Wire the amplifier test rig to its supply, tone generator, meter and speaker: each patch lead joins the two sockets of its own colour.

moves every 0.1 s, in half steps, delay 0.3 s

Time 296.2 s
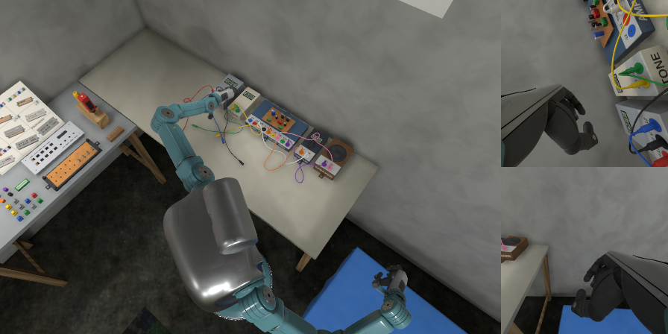C563 R614814300476586544588500547009t517530607i518564608m506543574e552812236 L460831534491548587402509485009t518470607i518436608m506457574e403769442

L589522486480522501500
L585526482477522501500
L578534474476520503500e543536516
L570540468471518504500e542544511
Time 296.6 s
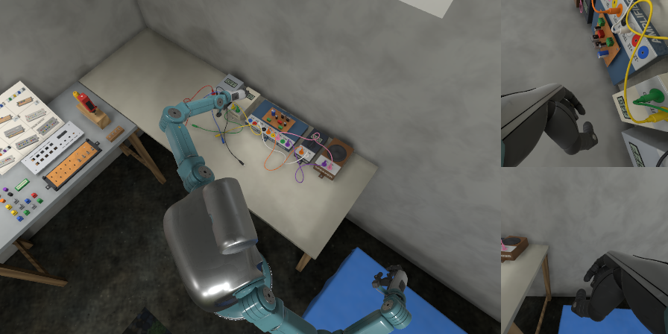C563 R614814300476586544588500547009t517530607i518564608m506543574e552812236 L476835533502557582400507498009t518470607i518436608m506457574e408773445

L556550464466516503500e536558505
L538562459461514504500e535566501
L526570454459512504500e533568495
L513564451457508503500e529566491
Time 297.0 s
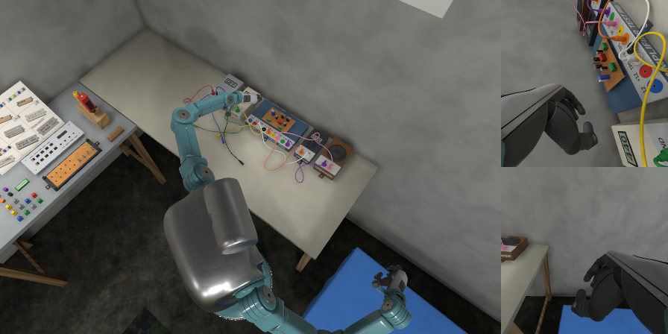C563 R614814300476586544588500547009t517530607i518564608m506543574e552812236 L493844526512574566401505512009t518470607i518436608m506457574e419783449

L503546452459504499500e519556489
L497516463464498495500e509540489
L493494474468494494500e505534488
L486490481469490495500e502532487
